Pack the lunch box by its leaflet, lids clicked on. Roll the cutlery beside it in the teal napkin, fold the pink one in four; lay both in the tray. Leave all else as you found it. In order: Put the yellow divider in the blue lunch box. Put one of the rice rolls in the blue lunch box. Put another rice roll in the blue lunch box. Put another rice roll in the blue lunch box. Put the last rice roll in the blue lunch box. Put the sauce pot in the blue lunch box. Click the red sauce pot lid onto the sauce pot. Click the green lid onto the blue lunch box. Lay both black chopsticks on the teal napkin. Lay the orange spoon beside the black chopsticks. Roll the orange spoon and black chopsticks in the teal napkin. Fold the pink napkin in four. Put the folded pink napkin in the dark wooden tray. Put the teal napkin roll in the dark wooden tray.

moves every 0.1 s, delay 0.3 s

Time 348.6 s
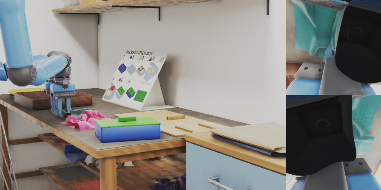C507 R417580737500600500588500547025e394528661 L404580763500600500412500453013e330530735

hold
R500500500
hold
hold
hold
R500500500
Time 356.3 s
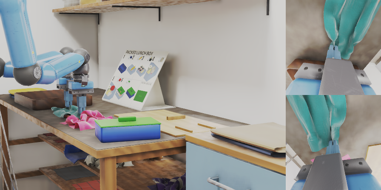C507 R437576731500600500588500547002e399528662 L416575774500600501412500453003e344528741

R488491493 L485490496
R488493492 L483493495
R488495492 L484496494
R487498492 L485498493
R487501493 L486501493
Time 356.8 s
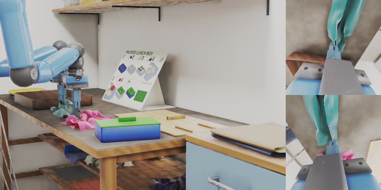C507 R431570728500600500588500547002e396528659 L409569773500600501412500453003e339529739

R488503494 L487504494
R489505495 L488507494
R490506495 L489508494
R491507495 L490510495
R493507496 L492510496
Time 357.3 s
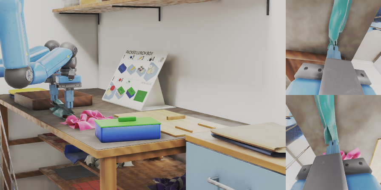C507 R425570724500600500589500547002e393529653 L401569769500600501412500453003e332530736

R495505497 L495508497
R497503499 L498505498
hold
hold
hold
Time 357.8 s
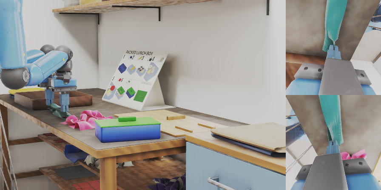C507 R421573722500600500588500547002e391530649 L397574767500600501412500453003e326530733

R497502498 L497501499
R493504496 L494503497
R492505495 L493505497
R492505495 L494505497
R493504496 L495505497
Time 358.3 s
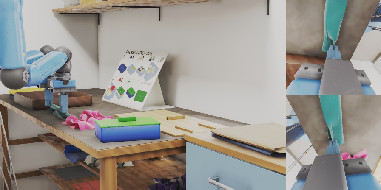C507 R420574722500600500588500547002e391530649 L396575766500600500412500453003e325530733

R494503497 L496505497
R495503497 L497503498
R496502498 L498501499
hold
hold
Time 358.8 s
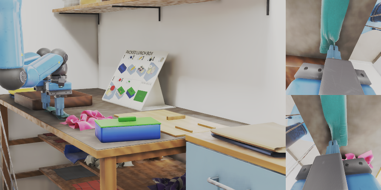C507 R416577719500600500588500547002e390530645 L393577765500600501412500453003e321529731

hold
hold
R500499500500500500512 L500501500500500500511
hold
R500500500
hold
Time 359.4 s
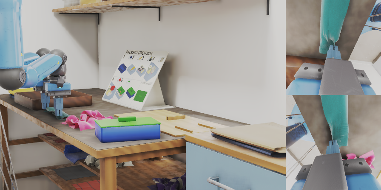C507 R415577719500600500588500547002e389530644 L392577765500600501412500453003e321529731

hold
hold
hold
hold
R496500498500500500512 L496499498500500500512
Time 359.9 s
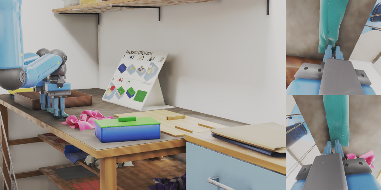C507 R415577719500600500588500547014e389530644 L392578765500600501412500453014e321529731

R493500496500500500524 L493498496500500500524
R491500495 L491500495
R490501495500500500530 L490501495500500500530
R490503494 L490502495
R490503495 L490503495
R491504495 L491504495
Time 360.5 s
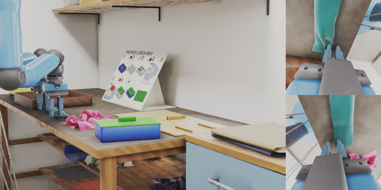C507 R412577718500600500588500547032e389530642 L389578763500600501412500453024e318529729

R492504495 L492504495
R491503495 L492503495
R490503495 L490502495
R489502494 L489501495
R489501494 L488501494
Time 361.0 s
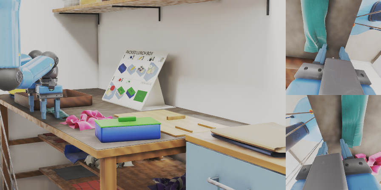C507 R407579715500600500588500547044e388529638 L384579760500600501412500453044e313528727

R488500494 L488500493
R488499493500500500504 L488499493500500500504
R489497494 L489497494
R490494495500500500512 L489495495500500500512
R492487496 L492489496
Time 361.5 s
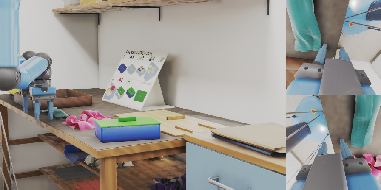C507 R401580712500600500588500547044e387529633 L378580757500600501412500453044e306526724

R496482498500500500508 L496482498499500500510
R503480501 L504480502
R511480505499500501506 L511481506500500500506
R518484510 L517484509
R520488512500500500500 L521487511
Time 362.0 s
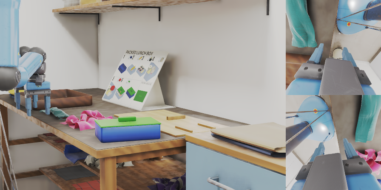C507 R397573709500600500588499547064e388529631 L374574755500600500412500453064e301524722

R513494507 L514493507
R505498502
hold
hold
L500500500
